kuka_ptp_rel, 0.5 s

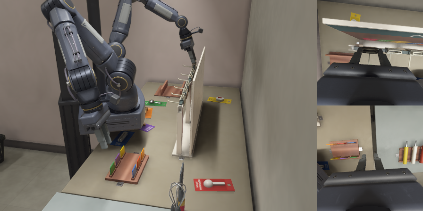R joints 16 -40 -78 121 -30 45 -61, -27 -503 223, 23 -11 -97, -40 -91 0, 24. L joints 1 20 4 103 -20 41 -12, 508 209 292, 32 -14 -94, -41 -91 0, 49. Torso joints 567. Base. Camera -27 -1351 717, 19 90 -40, 98 -21 0

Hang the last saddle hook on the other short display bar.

L: PTP_REL {A1 0.27, A2 1.15, A3 -0.42, A4 0.88, A5 -0.47, A6 -2.11, A7 0.20}
L: GRIP(30.4)
